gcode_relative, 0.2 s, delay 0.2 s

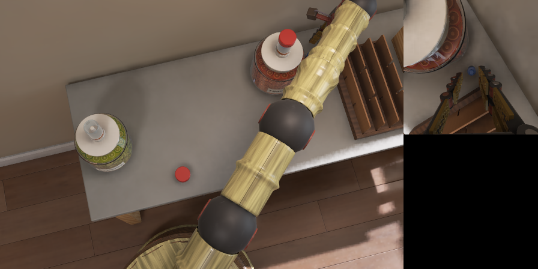R 455 -694 98, 11 11 -99, 69 -73 0, 35. Camera 96 -102 1486, 21 -12 -97, -49 -87 0

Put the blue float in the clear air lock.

G91 G1 X2.4 Y1.4 Z-7.4
